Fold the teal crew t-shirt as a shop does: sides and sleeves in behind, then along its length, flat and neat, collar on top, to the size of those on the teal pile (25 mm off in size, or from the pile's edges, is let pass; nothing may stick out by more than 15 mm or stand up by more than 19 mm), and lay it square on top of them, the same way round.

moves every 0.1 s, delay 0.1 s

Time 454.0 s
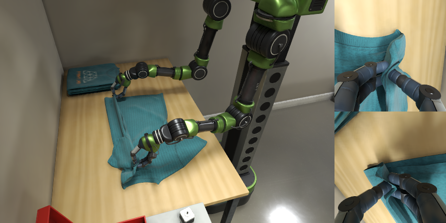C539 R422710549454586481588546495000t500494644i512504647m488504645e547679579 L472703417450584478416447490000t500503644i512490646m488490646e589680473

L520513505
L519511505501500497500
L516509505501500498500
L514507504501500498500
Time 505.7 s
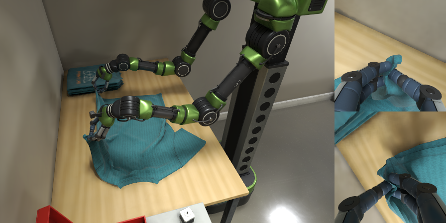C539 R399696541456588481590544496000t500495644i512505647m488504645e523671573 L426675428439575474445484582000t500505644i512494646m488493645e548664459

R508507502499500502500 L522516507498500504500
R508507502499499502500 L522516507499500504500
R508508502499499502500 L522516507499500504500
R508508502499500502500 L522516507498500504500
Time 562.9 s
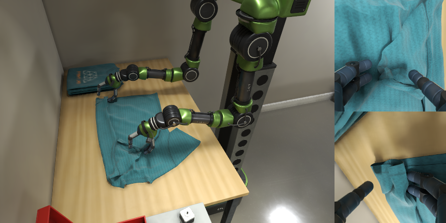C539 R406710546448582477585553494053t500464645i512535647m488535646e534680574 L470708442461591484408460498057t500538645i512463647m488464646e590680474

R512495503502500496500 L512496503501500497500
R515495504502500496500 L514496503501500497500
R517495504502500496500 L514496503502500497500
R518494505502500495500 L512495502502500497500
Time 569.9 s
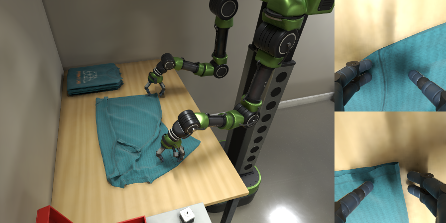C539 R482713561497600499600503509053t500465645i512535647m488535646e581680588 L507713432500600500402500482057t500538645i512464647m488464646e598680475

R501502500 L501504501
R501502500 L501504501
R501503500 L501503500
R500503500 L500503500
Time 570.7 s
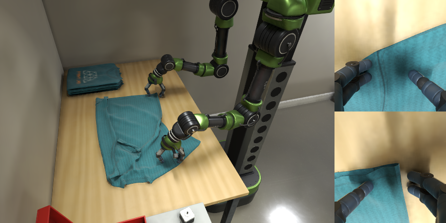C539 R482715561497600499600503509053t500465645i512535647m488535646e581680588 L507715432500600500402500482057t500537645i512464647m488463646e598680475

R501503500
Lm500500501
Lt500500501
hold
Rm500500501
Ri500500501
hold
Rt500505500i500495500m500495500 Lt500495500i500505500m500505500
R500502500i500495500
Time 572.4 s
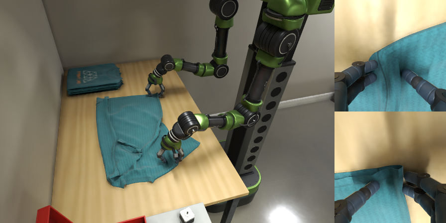C539 R482715561497600499600503509033t500476646i512529646m488524646e581680588 L507715432500600500402500482036t500526646i512474646m488473646e598680475

Rt500505500i500496500m500496500 Lt500495500i500505500m500504500
Rt500505500i500496500m500496500 Lt500495500i500505500m500504500
Rt500505500i500496500m500496500 Lt500495500i500505500m500504500
Rt500506500i500496500m500496500 Lt500495500i500504500m500504500
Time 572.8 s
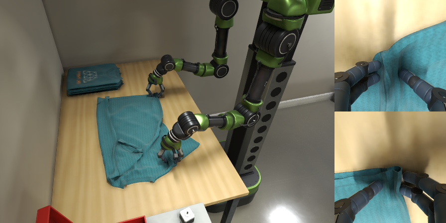C539 R482715561497600499600503509026t500481646i512527646m488520646e581680588 L507715432499600500402499482027t500522646i512478646m488477646e598680475

Rt500506500i500496500m500495500 Lt500495500i500504500m500504500
Rt500506499i500501500 Lt500495500i500504500m500504500
R501502501t500506499m500495500 Lt500495500i500504500m500504500
Rt500505500m500495500 Lt500495500i500504500m500504500
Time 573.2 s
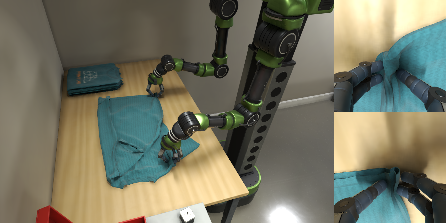C539 R482715561497600499600503509016t500487646i512525646m488516646e581680588 L507715432499600500402499482018t500518646i512483646m488482646e598680475

Rt500504500m500495500 Lt500495500i500504500m500504500
Rt500504500m500495500 Lt500495500i500504500m500504500
Rt500505500m500495500 Lt500495500i500504500m500504500
Rt500505500m500494500 Lt500495500i500504500m500504500
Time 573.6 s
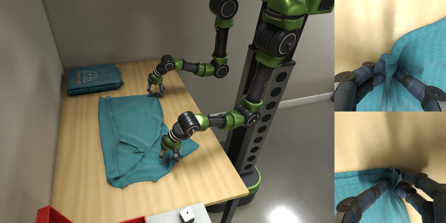C539 R482715561497600499600504509011t500491646i512526646m488512647e581680588 L507715432499600500402499482008t500512646i512487646m488487646e598680475

R501503500t500501500m500494500 Lt500495500i500504500m500504500
Rt500500499m500493499 Lt500500499i500505500m500504500
R501503500m500492498 Lt500501500i500505500m500504500
Rm500492498 L501504501i500506500m500505500
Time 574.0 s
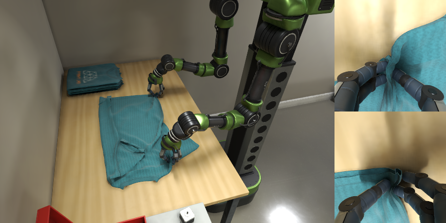C539 R482715561497600499600503509010t500491646i512527646m488510648e581680588 L507715432499600500402499482003t500510646i512490647m488489647e598680475

R500502500m500492499 Li500506500m500505500
Rm500498499 Li500501500m500505500
Rt500513494i500491498m500489495 L500503500m500506499
Rt500525485i500481494m500479488 Li500500499m500507499
Rt500532478i500474491m500472484 Lt500493497i500506497m500506497
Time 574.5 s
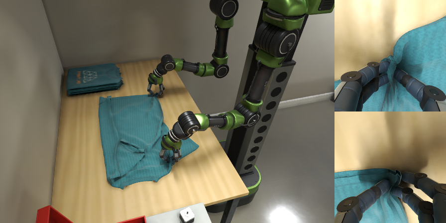C539 R482715561497600499600503509003t500494644i512520644m488508647e581680588 L507715432499600500402499482002t500512646i512492647m488494647e598680475

Ri500480493 Lt500480490i500517492m500515492
Rt500528481i500484494 Lt500470481i500525486m500523486
L501502501t500467479i500528485m500526485
R501502501t500528481m500471484 Lt500468479i500527485
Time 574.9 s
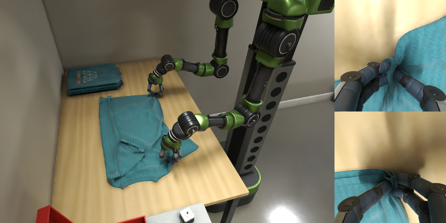C539 R482715561497600499600503509000t500495643i512515643m488508647e581680588 L507715432500600500402500482000t500509644i512495645m488495646e598680475

L501502501
hold
L501503500
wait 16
Lm500524486
hold
hold
hold
R500502501 L501502501
R500501502
R499500504500501500500 L501501500
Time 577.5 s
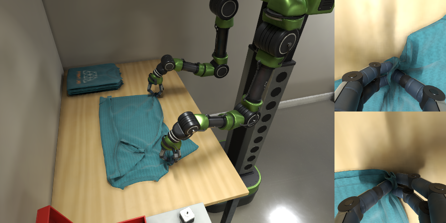C539 R482715561497600499600503509000t500495643i512515643m488508647e581680588 L507715432499600500402499482000t500509644i512496645m488496645e598680475

R499499506500503499500 L501500499
R498496508500504499500 L501498499
R498494509501505499500 L502497499
R498493510501505499500 L502496499
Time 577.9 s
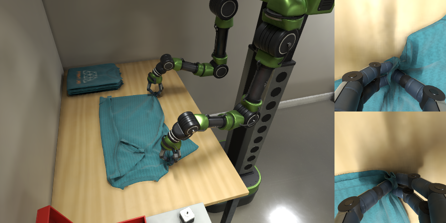C539 R481715563498600499600502506000t500495643i512515643m488508647e581680587 L507715431500600500402500482000t500509644i512496645m488496645e598680475

R498493510501505499500 L502495499
R497493510500505499500 L502495499
R497493510500505499500 L502495498500500499500
R497494509501505499500 L501495498
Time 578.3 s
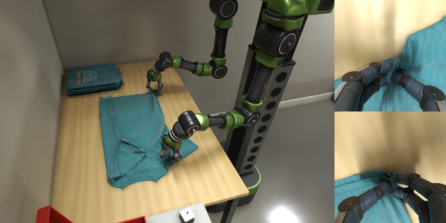C539 R480712566499600499600501499000t500495643i512515643m488509647e579681587 L508713431500600500402500482000t500509644i512496645m488496645e598680475

R499495508501504499500 L501496499
R499496506501503500500 L501497499
R500497504500502500500
R500498502 L501498500
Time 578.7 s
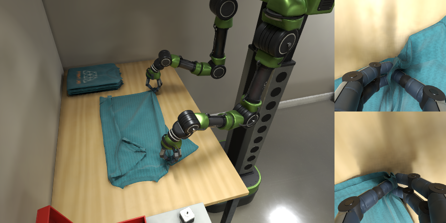C539 R479711569500600500600500495000t500496643i512514643m488509647e577681586 L508712430501600500402501482000t500509644i512496645m488496645e597680475

hold
hold
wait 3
R500498500
R499497500 L501499500
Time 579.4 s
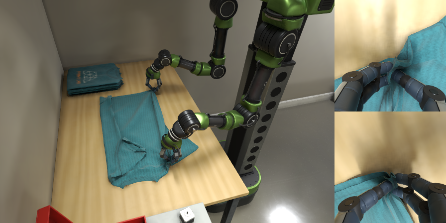C539 R479710569500600500600500494000t500496643i512514643m488509647e577681586 L508712430501600500402501482000t500509644i512496645m488496645e597680475

R498494499500500499500 L500498500
R496491499 L500496499
R493488498501500499500i500486494 L499495499
R491486497501501498500 L499495499
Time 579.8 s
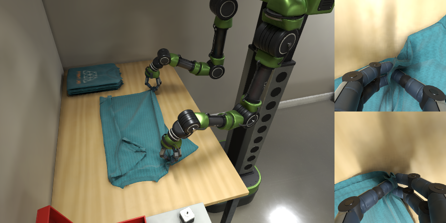C539 R477708568501600500600499494000t500496643i512514643m488509647e574681585 L508711430501600500402501482000t500509644i512496645m488496645e597680474

R488486496501501498500 L498495499499499501500
R487488496501500497500 L498495499
R484489496502500496500 L497495498
R482490495502500496500 L497495498
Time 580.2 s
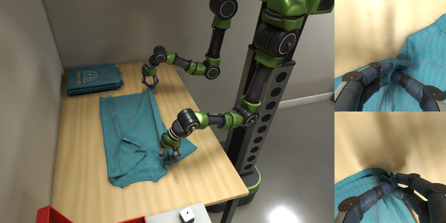C539 R473704567505600502600496494000t500496643i512514643m488509647e565680583 L506710430500600499402500481000t500509644i512496645m488496645e596680474

R480492494502500496500 L496496498
R479493494502500496500 L495496498
R479495494502500495500 L495496498
R479496494502500495500 L495497498
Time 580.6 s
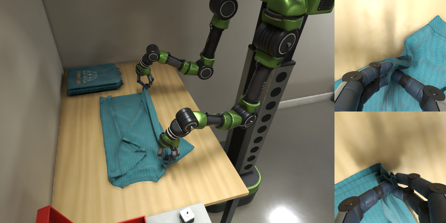C539 R465701565510599505599490493000t500496643i512514643m488509647e554679580 L505708429500600499402500481000t500509644i512496645m488496645e594680473

R479498494502500495500 L495498498
R479500494502500494500 L495499498
R480502494503500494500 L495499498
R480504494503500493500 L495500498
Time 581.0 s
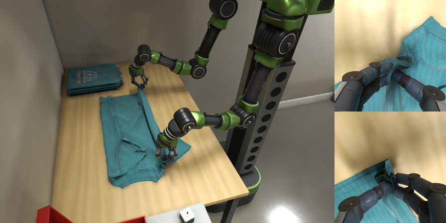C539 R458701563517598507598484493000t500496643i512514643m488509648e546676578 L503708428500600499402500481000t500509644i512496645m488496645e592679472

R480505494503500493500 L495500498
R480506494503500493500 L495501498
R481508494503500494500 L495501499
R483509494503500495500 L495501499
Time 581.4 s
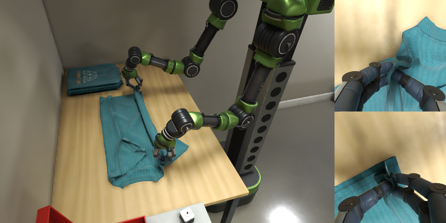C539 R450704560526596511596474492000t500496643i512515643m488509648e533671574 L500708427500600499402500481000t500509644i512496645m488496645e590679471

R484510494502500495500 L495502499
R486510495502500495500m500470483 L496502499
R488510496502500496500 L497502500
R491508497502500497500 L498501500
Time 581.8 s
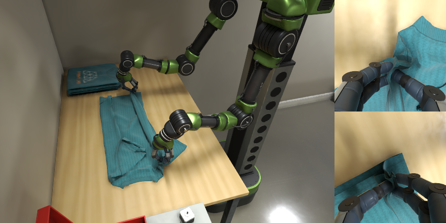C539 R445708558533593514594468491000t500496643i512515643m488509648e525667572 L498709427500600499402500481000t500509644i512496645m488496645e589678470

R495506498501500498500 L499501500
R497504499
L500500500
hold
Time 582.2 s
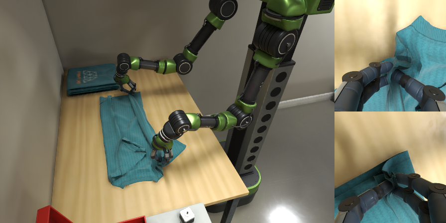C539 R443710558535593515594466491000t500496643i512515643m488509648e523665571 L498710427500600499402500481000t500509644i512496645m488496645e588678470

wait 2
Lt500471481i500523487m500523487
Lt500483490i500511494m500511494
L501499500501501500500t500510500i500485501m500485501
Lt500529501i500473501m500473501
Lt500534502i500465501m500465501
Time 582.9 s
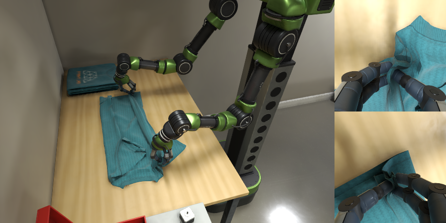C539 R443710558534593515594467491000t500496643i512515643m488509648e523665571 L498710427500600500402500482000t500510643i512494645m488494645e588678470

Lt500525501
Lt500510500i500486500m500486500
L501499501t500502500m500496500
L501497501i500499500
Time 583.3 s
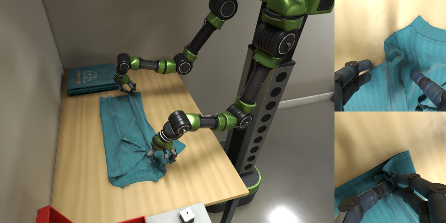C539 R443710558534593515594467491000t500496643i512515643m488509648e523665571 L498710427500600500402500482063t500541645i512461647m488460647e588678470

L501494502
L502489503
L503485503
L503482504
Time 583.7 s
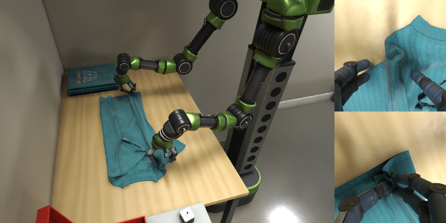C539 R443710558534593515594467491000t500496643i512515643m488509648e523665571 L498708427500600500402500482064t500541646i512460647m488460647e588678470

L504483505
L504487507
L506491509500501500500
L509495513
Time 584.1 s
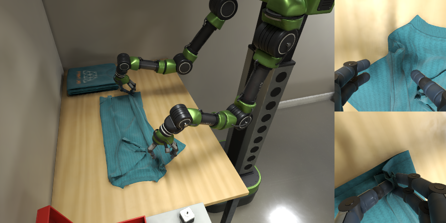C539 R443710558534593515594467491000t500496643i512515643m488509648e523665571 L499702429500600500402500482064t500541646i512460647m488460647e588678470

L513496517
L517497522500501500500
L520498525
L521498527501502500500
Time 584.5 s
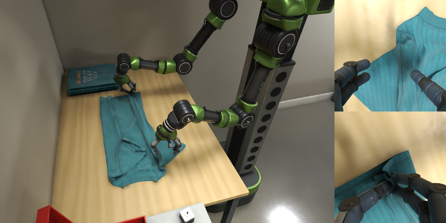C539 R443710558534593515594467491000t500496643i512515643m488509648e523665571 L503701434500600500401500483064t500541646i512460647m488460647e592679473

L521499527
L519499525500502500500
L518500522
L515501520500502500500
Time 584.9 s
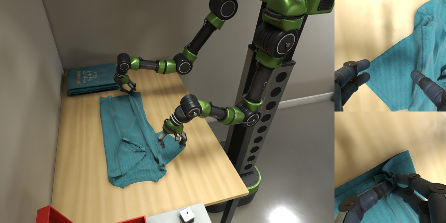C539 R443710558534593515594467491000t500496643i512515643m488509648e523665571 L510701444500600500401500485064t500541646i512460647m488460647e600680477

L514503518
L512506516501502500500
L512508515
L511510514500502500500
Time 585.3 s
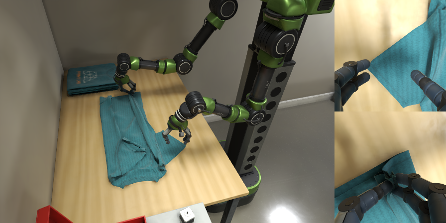C539 R443710558534593515594467491000t500496643i512515643m488509648e523665571 L515702451500600500401500488064t500541646i512460647m488460647e608681481

L510510513
L507507508
L504504504
hold
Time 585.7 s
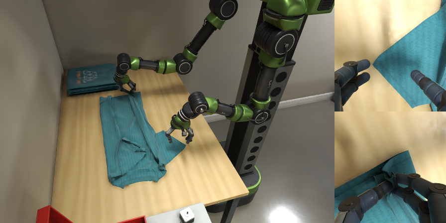C539 R443710558534593515594467491000t500496643i512515643m488509648e523665571 L518705454500600500401500489064t500541646i512460647m488460647e612681482

hold
hold
L500500500t500496500i500503500m500503500
L499502501t500493499i500505499m500505499
L498505502t500497500i500503500m500503500
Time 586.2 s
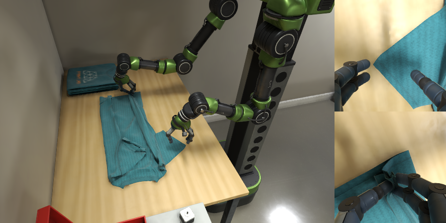C539 R443710558534593515594467491000t500496643i512515643m488509648e523665571 L518706455500600500401500489061t500540646i512461647m488462647e613680482

L497508504t500492499i500506499m500506499
L496510505t500501500i500500501m500500501
L496511505m500499500
L495511505
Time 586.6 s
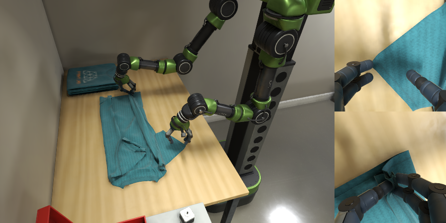C539 R443710558534593515594467491000t500496643i512515643m488509648e523665571 L516709456500600500401500489052t500535645i512465646m488465647e613680482

L496510504500500500500i500499500
L497508504
L498505503
hold
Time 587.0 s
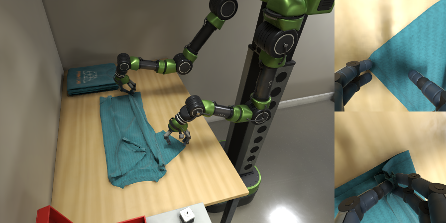C539 R443710558534593515594467491000t500496643i512515643m488509648e523665571 L515712457500600500401500489056t500537645i512464647m488464646e613680482

hold
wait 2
L501501500
L501502500
L501503500
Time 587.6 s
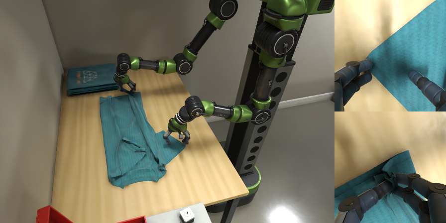C539 R443710558534593515594467491000t500496643i512515643m488509648e523665571 L515713458500600500401500489056t500537645i512464647m488464646e613680482

L501504500
L501504500
L501504500
L501503500
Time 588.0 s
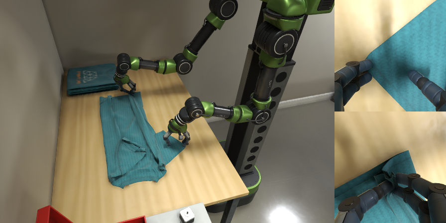C539 R443710558534593515594467491000t500496643i512515643m488509648e523665571 L515715458500600500401500489056t500537645i512464647m488464646e613680482

L501504500
hold
hold
L501503500t500501501
